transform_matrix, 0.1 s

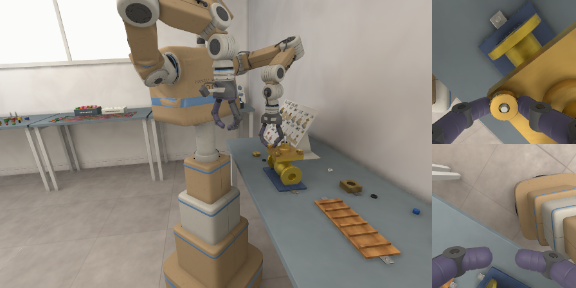R 326 -249 316, 0 0 -100, -97 23 0, 18, tips 0 -18 131, 0 17 131. L 309 101 155, -1 0 -100, 99 14 -1, 20, tips 0 19 145, 0 -18 146. Base. Camera 724 -770 504, -61 72 -34, 77 63 -5
right matrix: -0.229 -0.973 0.000 0.326 -0.973 0.229 0.002 -0.249 -0.002 0.000 -1.000 0.316; gripper: 0.018; thumb: 0.000 -0.018 0.131; index: 0.000 0.017 0.131
left matrix: -0.144 0.989 -0.009 0.309 0.990 0.144 -0.004 0.101 -0.003 -0.010 -1.000 0.155; gripper: 0.020; thumb: 0.000 0.019 0.145; index: 0.000 -0.018 0.146
base: 0.000 0.000 0.000

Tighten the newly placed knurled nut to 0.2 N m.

right matrix: -0.229 -0.973 0.001 0.326 -0.973 0.229 0.001 -0.249 -0.001 0.000 -1.000 0.316; thumb: 0.000 -0.019 0.131
left matrix: 0.312 0.950 -0.006 0.309 0.950 -0.312 -0.006 0.101 -0.008 -0.004 -1.000 0.155; gripper: 0.005; thumb: 0.000 -0.005 0.134; index: 0.000 0.016 0.128
